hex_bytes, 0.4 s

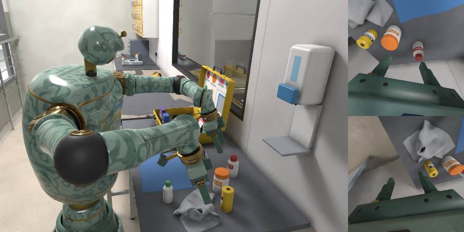R 103 482 602, 35 94 3, -9 0 100, 64. L 205 493 903, 40 91 -11, 27 0 96, 75. Base. Camera 663, 1 38 93, 100 -3 0

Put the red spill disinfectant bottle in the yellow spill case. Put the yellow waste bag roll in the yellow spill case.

633B168F78008008006A07E09CB90A7E67EF7ED51A800800800
